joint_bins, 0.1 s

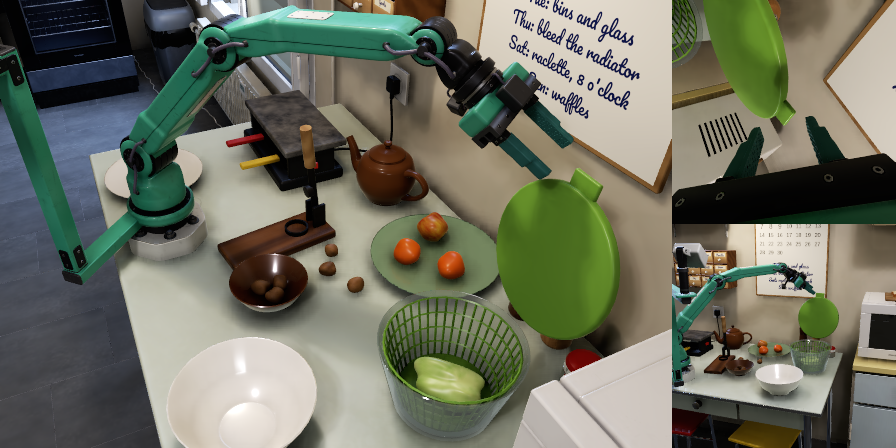R joints 7 37 48 39 22, 738 -85 410, 82 -9 -56, 32 89 31, 55. Camera 706 -834 821, -28 74 -61, 94 35 0

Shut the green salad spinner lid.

128 128 128 127 127 127
